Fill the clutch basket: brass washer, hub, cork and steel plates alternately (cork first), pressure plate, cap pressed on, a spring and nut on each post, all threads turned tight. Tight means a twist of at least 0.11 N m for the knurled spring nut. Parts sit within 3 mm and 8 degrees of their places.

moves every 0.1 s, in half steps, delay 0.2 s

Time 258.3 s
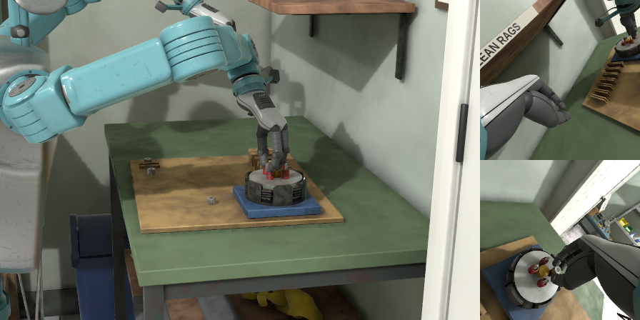C517 R515611617500600501548500412014t511533624i524561625m505563626e480549571 L489579722517599495405517527001t516465624i516441625m507457574e391544754

R498498498500404500500t502499500i500501500e477508420
R500500498500398500500t503499500
R500500498500398500500m501500499
R500500498500400500500e464540411
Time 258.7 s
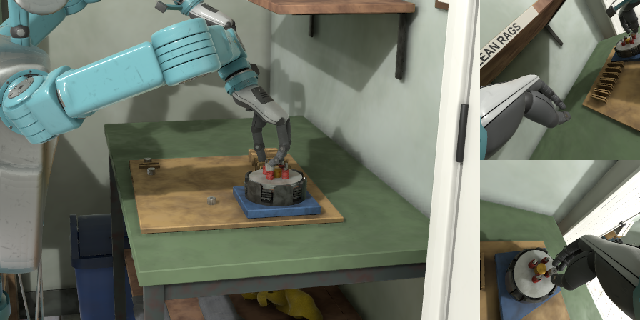C517 R514608617500600501575500434015t511532624i524561625m505563626e477549561 L489579722517599495405517527001t516465624i516441625m507457574e391544754

R500506498500428500500t501499501m501500500
R500514500500468500500
R500516502
R500514500
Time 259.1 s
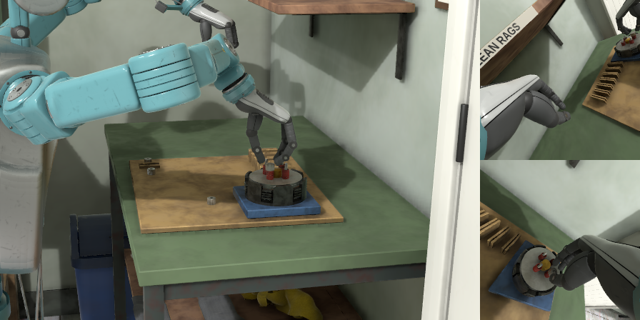C517 R514608616500600500600500505016t514532624i524562625m506563625e470556544 L489579722517599495405517527001t516465624i516441625m507457574e391544754

R500508500
R500504500
hold
hold
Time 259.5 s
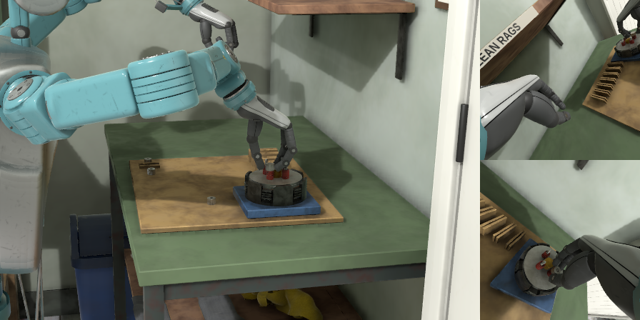C517 R514611616500600500600500508017t515531625i524562625m507563626e470558543 L489579722517599495405517527001t516465624i516441625m507457574e391544754

Rt500502500m500498500
Rt500506500i500496501m500494500
Rt500506500
Rt500506500i500495500m500499500
Rt500501499i500493499
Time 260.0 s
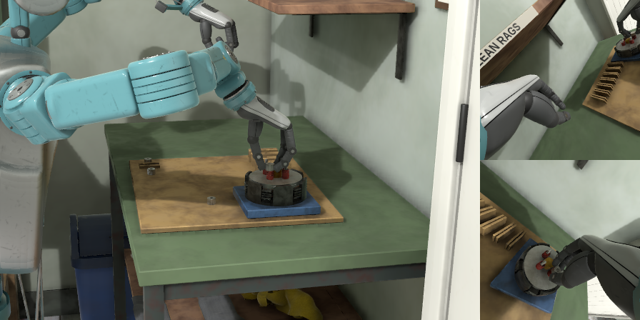C517 R514611616500600500600500508012t515534625i524561626m507561626e471558543 L489579722517599495405517527001t516465624i516441625m507457574e391544754

Rt500505499i500497499m500496499
Rt501513496i499494498m499491497
Rt502519494i498492497m499489496
Rt502519493
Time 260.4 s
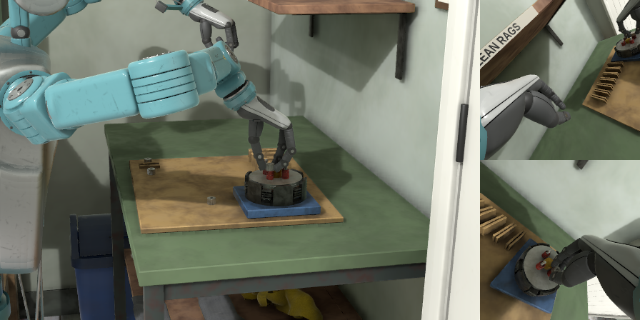C517 R514611616500600500600500508010t515534625i525557626m507560626e471558543 L489579722517599495405517527001t516465624i516441625m507457574e391544754

Ri498492497
hold
R500500500500518500500
R500500502500544500500
R500500502500558500500e522472552
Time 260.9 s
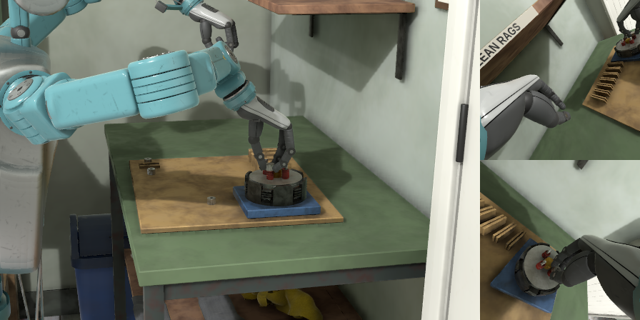C517 R514611616500600501600500506007t515536625i525557626m506559626e471558543 L489579722517599495405517527001t516465624i516441625m507457574e391544754

R502500502500562500500m500490495
R502500502500562500500t505519493i498492497m499488494
R502500502500562500500t507520493e519480561
R502498500500562500500t509522492i498492497m499486494
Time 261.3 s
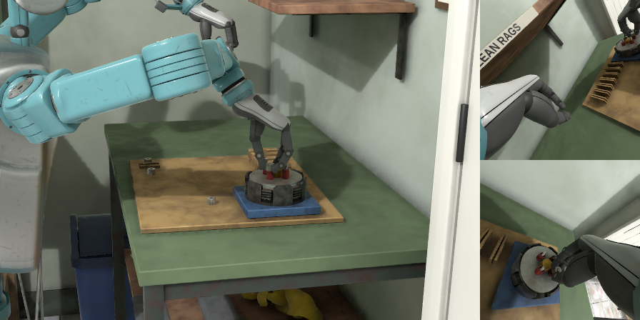C517 R514611617500600501593500464007t511536624i524555625m507560626e475553553 L489579722517599495405517527001t516465624i516441625m507457574e391544754

R500498500500562500500t511523491m499485493
R500500500500562500500
R500498500498560500500t512523491i497493497e510492549
R500498500498542500500
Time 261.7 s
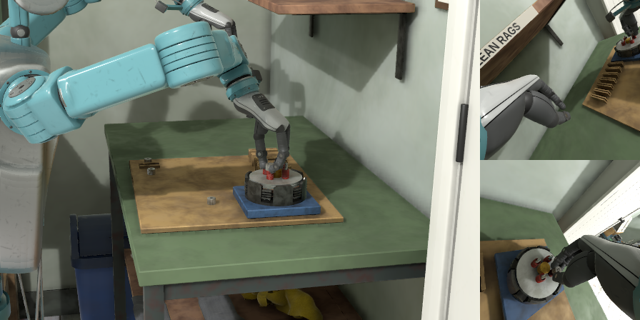C517 R514611617500600501568501427005t509537624i525554625m506561626e479551564 L489579722516599495405517527001t516465624i516441625m507457574e391544754

R500498500500520500500
hold
Rt513523491i498492496
Rt513521492i498492497m500486493
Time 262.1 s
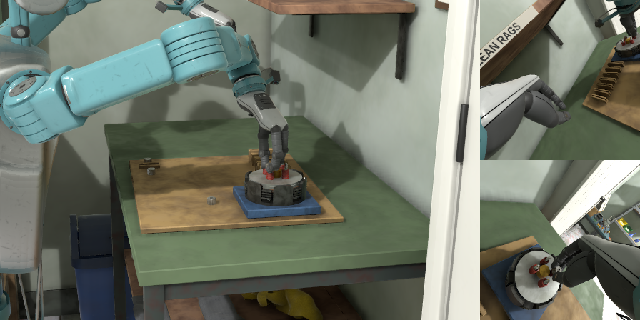C517 R515611617500600500547500412006t509537624i524554625m506561626e480550572 L489579722516599495405517527001t516465624i516441625m507457574e391544754

Rt506510498i499497499m500493498
Rt499500500i499500500m499500500
Rt499499500i500501500m499501500
R500500500500500500500t500499500i500502500m500501500
Rt501498500i500502500m500502500
Rt501496500i500504500m500503500
Rt504496500i500506500m500503499
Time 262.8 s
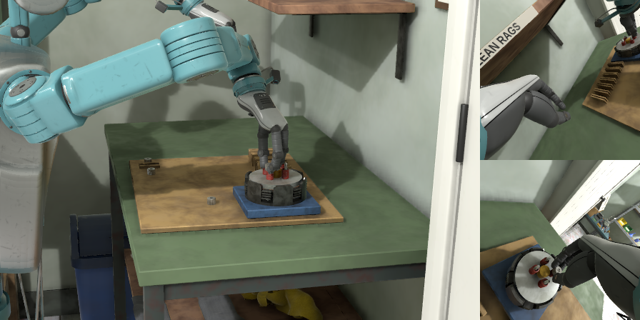C517 R515611617500600501547500412010t508535624i524556625m506563627e480550572 L489579722516599495405517527001t516465624i516441625m507457574e391544754

Rt505497500i500507500m500500498
Rt504499500m500497499
Rt503500500i500501500
hold
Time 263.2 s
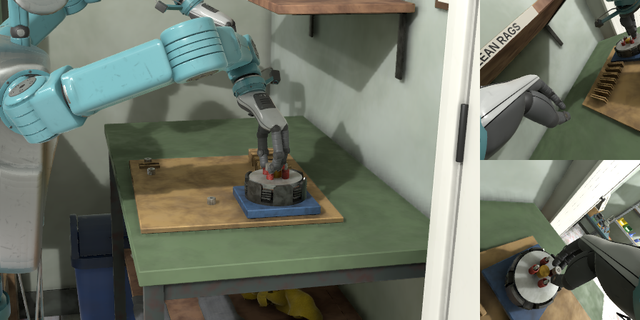C517 R515611617500600500547500412018t512531624i524562625m506566626e480550572 L489579722517599495405517527001t516465624i516441625m507457574e391544754

hold
R498490498
R496478498500498500500
R498480498500470500500
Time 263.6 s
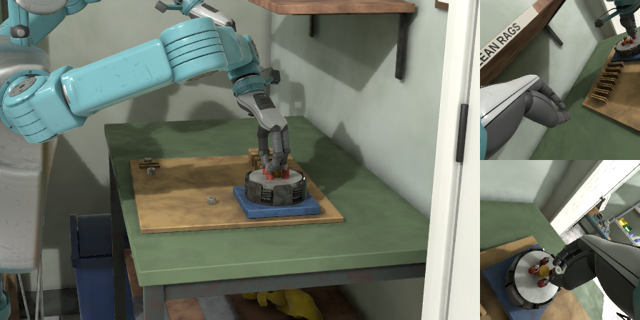C517 R515611617500600500547500412017t515531624i524563625m506563626e480550572 L489579722517599495405517527001t516465624i516441625m507457574e391544754

R500492498500428500500
R500498498500404500500e477508420
R498500498500398500500
R498500500500398500500
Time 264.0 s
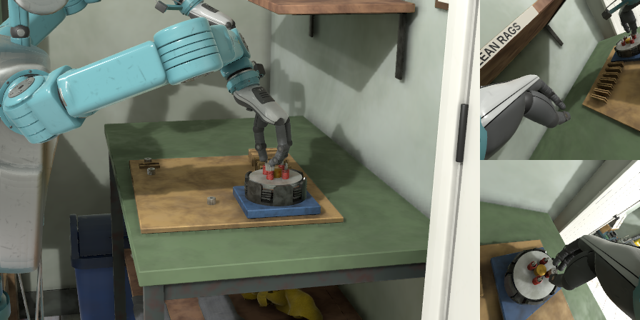C517 R514608617500600501575500434017t515531624i524563625m506563626e478549565 L489579722517599495405517527001t516465624i516441625m507457574e391544754

R500500498502400500500e464542411
R500504498502428500500
R500512500500468500500
R500518502
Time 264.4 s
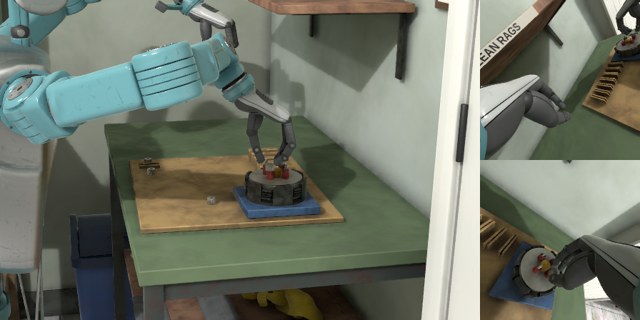C517 R514608616500600501600500500017t515531624i524563625m506563626e472555546 L489579722517599495405517527001t516465624i516441625m507457574e391544754

R500516500
R500508498
hold
hold
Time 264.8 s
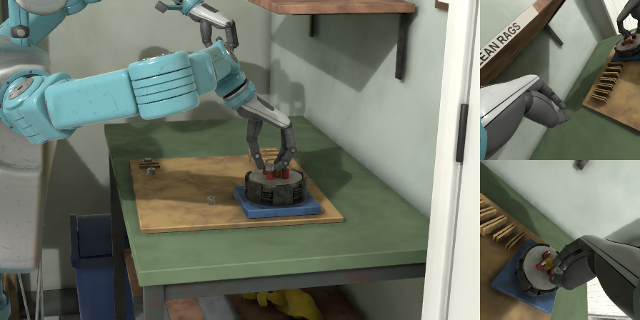C517 R514611616500600500600500508017t515531624i524563625m506563626e471558543 L489579722517599495405517527001t516465624i516441625m507457574e391544754

Rt500504500i500497500m501495499
Rt500505500i500496500m501494499
Rt500505500i500496500m500494500
Rt501500500i500496500m499500500
Ri500496500m500501499
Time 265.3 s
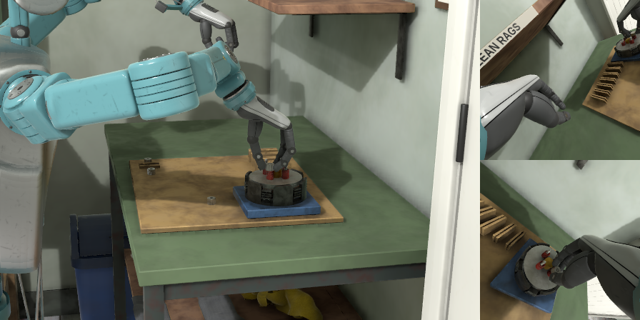C517 R514611616500600501600500507012t515533625i524560625m507560626e471558543 L489579722517599495405517527001t516465624i516441625m507457574e391544754

R500502500t500504499i499500500m500497499
Rt501512496i499497498m500492497
Rt502518494i498494497m499489496
hold
hold
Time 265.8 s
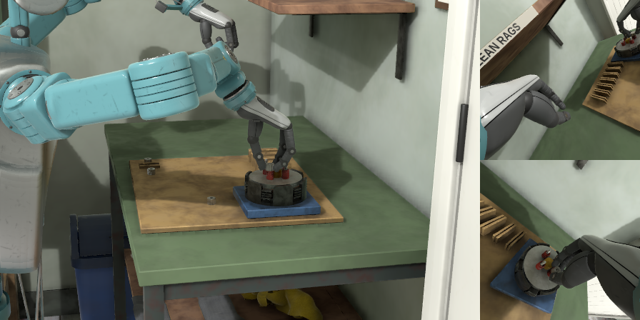C517 R514611616500600501600500507010t515534624i524558625m506559626e471558543 L489579722517599495405517527001t516465624i516441625m507457574e391544754

R500500500500508500500t502517494i499493498
R500500502500532500500t502519493i499492497m500489495
R500500502500552500500t503521492i498491497m500488495e520472546
R500500502500562500500t504522492i498492497
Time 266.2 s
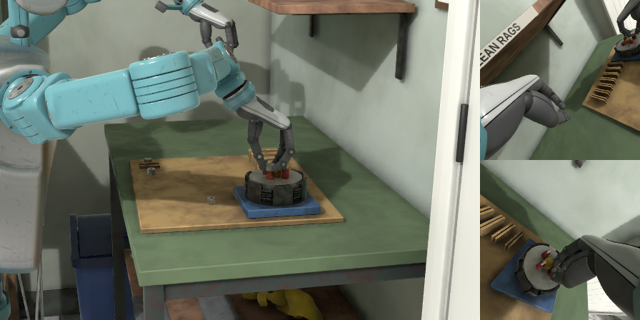C517 R514611616500600501600500502008t514535624i524557625m506559626e471558543 L489579722517599495405517527001t516465624i516441625m507457574e391544754

R500500502500564500500m499487494
R500500502500564500500t507522492i498494498m499486493
R500500500500564500500e519484559
R500500500500564500500m498483492
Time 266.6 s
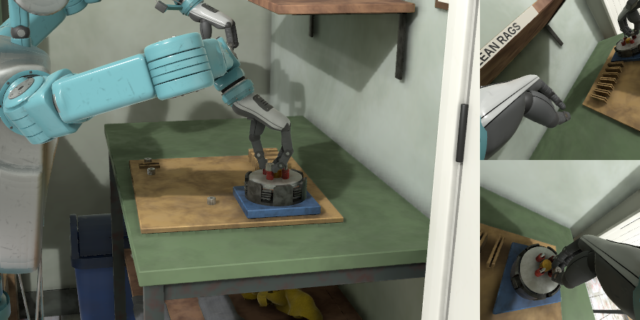C517 R514611617500600501591500458007t512536624i523555624m507561627e476553554 L489579722517599495405517527001t516465624i516441625m507457574e391544754

R500500500498556500500
R500500500500532502500
Rt510520492i499495498
R498500498500500500500
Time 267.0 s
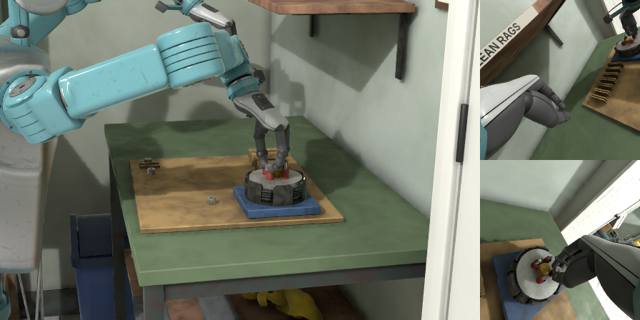C517 R515611617501600500566500425006t510537623i523555624m506561627e479551566 L489579722517599495405517527001t516465624i516441625m507457574e391544754

hold
hold
Rt507513496i499497499m500488495
Rt502503499i500499500m500497499
Rt500499500i500501500m500501500
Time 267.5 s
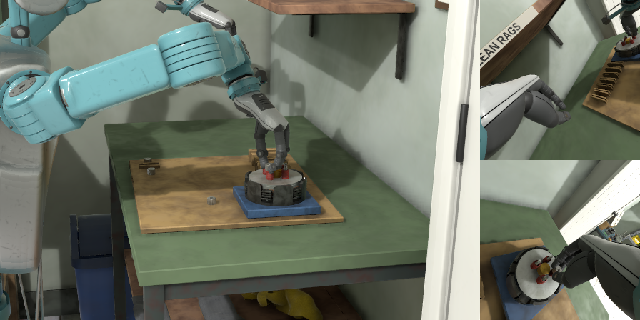C517 R514611617500600500565500424006t511537623i524555624m506561627e480551567 L489579722517599495405517527001t516465624i516441625m507457574e391544754

Rt500499500i500502500m499501500
R500500500t501498500i500502500m500502500
Rt501498500i500503500m500502500
Rt501497500i500503500m500503500
Rt500498500i499503500
hold
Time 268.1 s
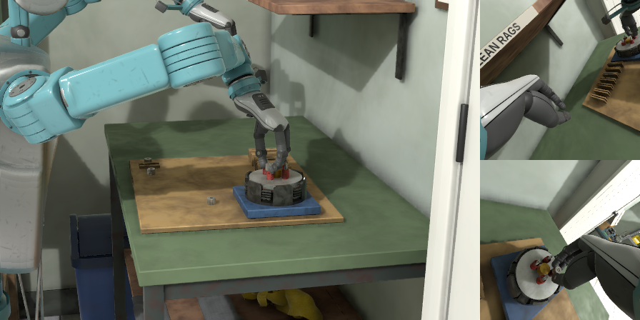C517 R514611617500600501565500424012t510534624i524558625m506564627e480551567 L489579722517599495405517527001t516465624i516441625m507457574e391544754

hold
R500496500
R500486500
R496478502500498500500e494486501
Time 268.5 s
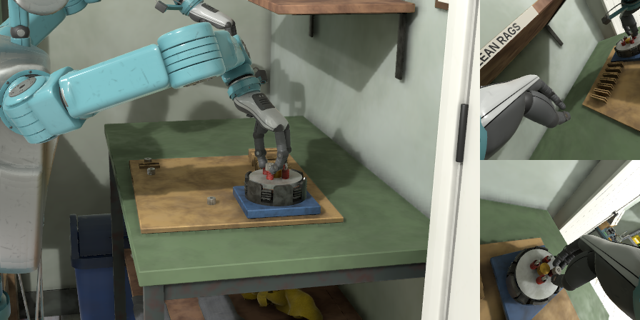C517 R514611617500600501565500424017t511532624i523561625m506566627e480551567 L489579722517599495405517527001t516465624i516441625m507457574e391544754

R485474513500492500500i500499500e492480505
R470474529500484500500t501499500m500499499
R454480546500474500500t503499501i501501501m500498499
R443488559500468500500
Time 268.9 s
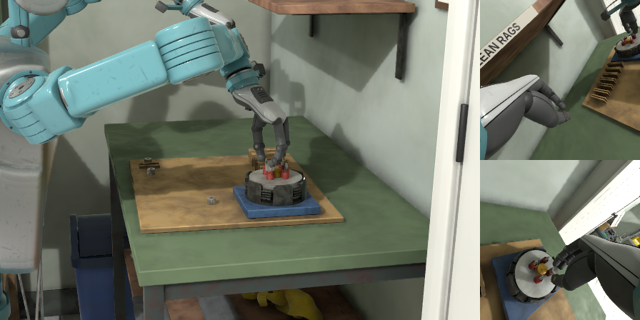C517 R513607618500600501567500426016t511532624i523561625m506566627e479549567 L489579722516599495405517527001t516465624i516441625m507457574e391544754

R435496566500464500500t503499500i501502500m501498499
R433504566500462500500t502499500i500501500e499484540 L501500494
R435508566500462502500i500501500e498482542 L506502473500504498500
R435510566500464502500 L512508451500508498500
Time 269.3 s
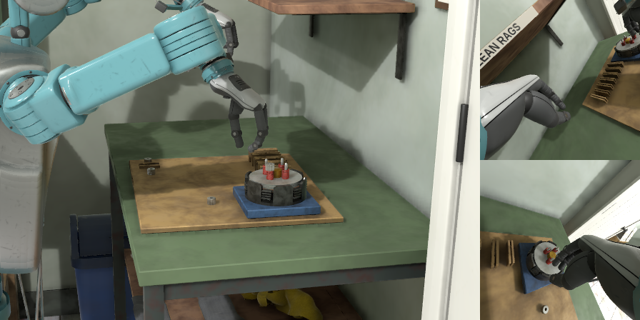C517 R501604630501600500582500443017t513531624i524562625m506564626e478545573 L489579722517599495405517527001t516465624i516441625m507457574e391544754

R435514568502464502500 L518516432498512496500
R435516568502462500500 L526522422498514496500
R435516566500462500500 L530528421498514496500
R437518565500462502500e493496561 L532530421498514494500
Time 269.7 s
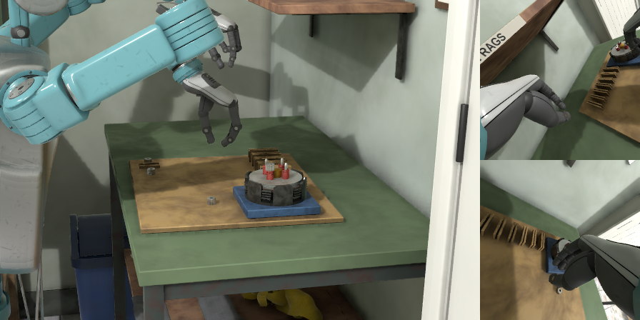C517 R487607645500600500595500467018t515531624i524563625m507564625e478543583 L492580712518598494407519532001t516465624i516441625m507457574e395544752

R437518567500462502500 L532532423498514494500
R435518566502462500500 L532532423498514496500e547512466
R437520565502464500500 L534534425498514496500e551516462
R437522565500464502500 L530532431498514494500e543518466
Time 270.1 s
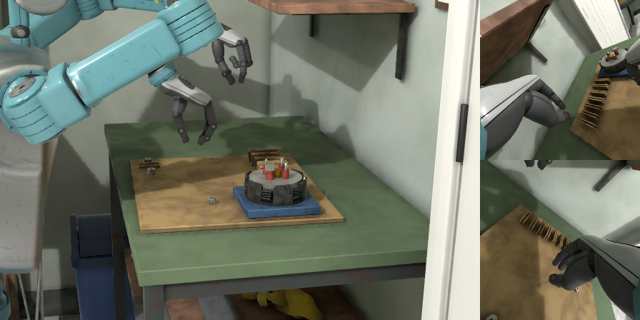C517 R473610659500600500600500496018t515531624i524563625m507564625e477542596 L498587695520597490412522541001t516465624i516441625m507457574e405546746

R437522565500462502500 L522524452
R437524565502462500500 L512512473500504498500
R437524565502462500500 L505504490
R443522561500466500500e480514554
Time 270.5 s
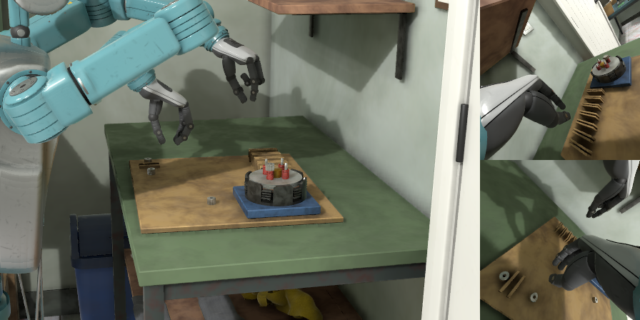C517 R460615673499600500597501523018t515531624i524563625m507564625e475544610 L504593681521597487416525549001t516465624i516441625m507457574e414549739

R459516544500476500500e485510537
R476510524502486502500e492506519
R489504511502494502500
hold
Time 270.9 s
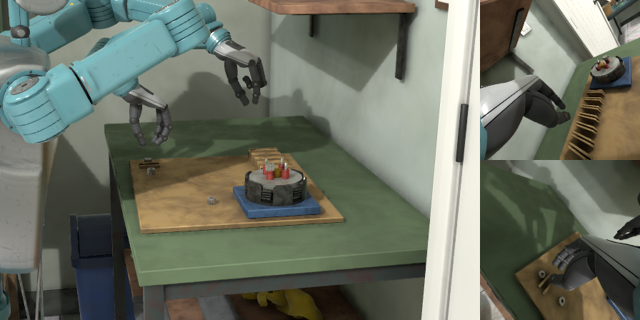C517 R448620686500600500589500546018t515531624i524563625m507564625e471547622 L505594680522597487417525549001t516465624i516441625m507457574e415550738

L500498500
hold
hold
hold
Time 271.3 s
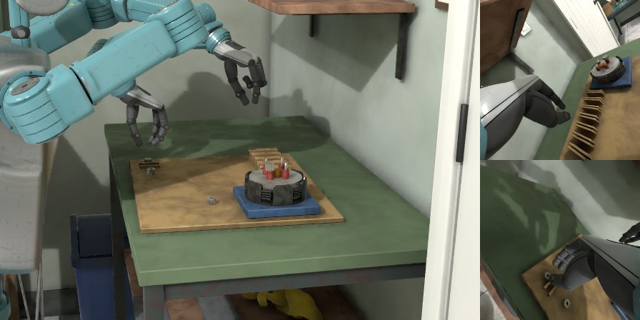C517 R446620687499600500588500548018t515531624i524563625m507564625e470547623 L505594680522597487417525549001t516465624i516441625m507457574e415550738

R500520498t500498500i500502500m500501500
R500540498500498498500
R500544500e509536513
R500534500e513542509
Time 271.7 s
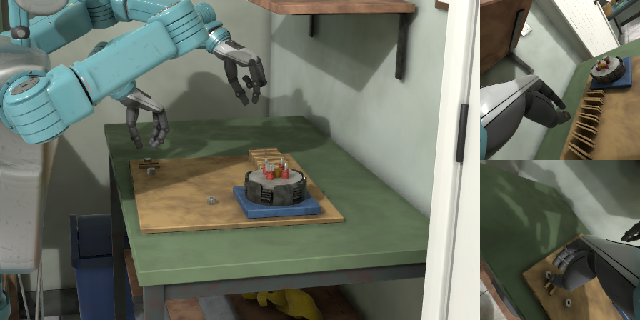C517 R446623687499600500587500548019t515530624i524564625m507564625e471548623 L505594679522597487417525549001t516465624i516441625m507457574e415550738

R500526500e510532505
R500518500e504516504
Re502508502
hold
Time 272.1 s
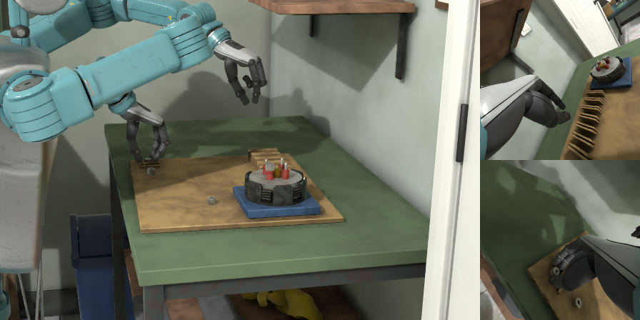C517 R446629687500600500587500549021t514529624i524565625m507565625e472556625 L505594679522597487417525549001t516465624i516441625m507457574e415549738

hold
hold
Rt500503500i500497500m500497500
Rt500505500i500495500m500495500
Ri500495500m500495500
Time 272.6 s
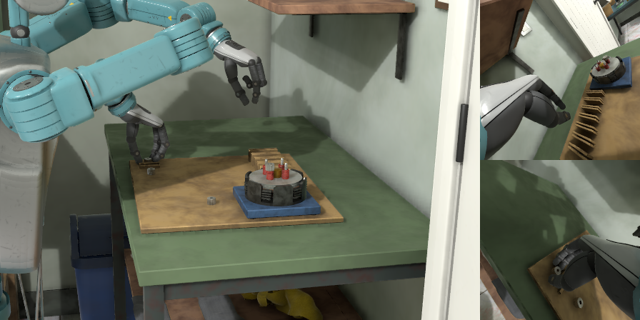C517 R446630687500600500587500549021t515529624i524565625m507565625e473557626 L505594679522597487417525549001t516465624i516441625m507457574e415550738

Rt500504500i500495500m500494500
Rt500499500i500495500m500499500
Ri500495500
Ri500494500
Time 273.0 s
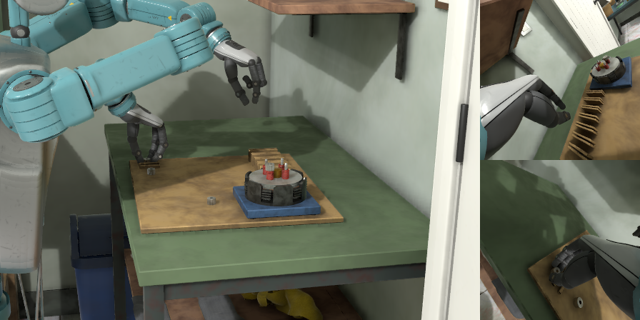C517 R446630687500600500587500549012t515532625i524558625m507560626e473557626 L505594679522597487417525549001t516465624i516441625m507457574e415550738

Ri500494500
Rt500506499i499499499m499497499
Rt501510498i499499498m499495498
Rt501508498m500496498
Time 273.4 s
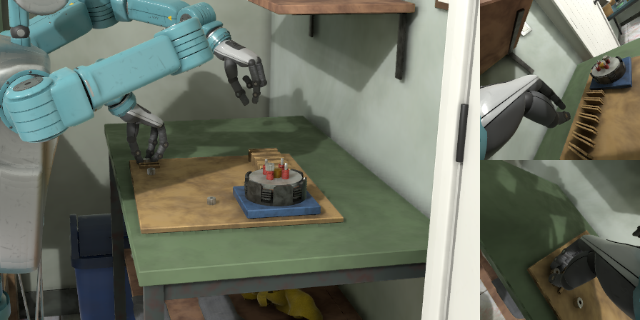C517 R446630687500600500587500549011t515530625i525553626m507560626e473557626 L505594679522597487417525549001t516465624i516441625m507457574e415550738

Rt501507498i499497499
Rt501508498i499496499m500496499
R500494500m499495498
R502486496498498500500
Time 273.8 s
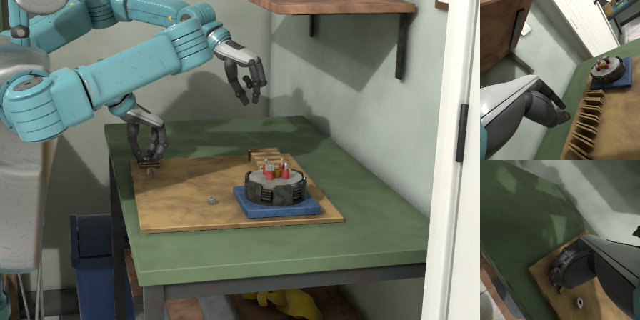C517 R446630687500600500587500549009t515533624i524555625m507559625e473557626 L505594679522597487417525549001t516465624i516441625m507457574e415550738

R512474479498490500500
R527468462500480500500
R543466444500472500500t500509497i499495498
R555466435500466500500e539480372
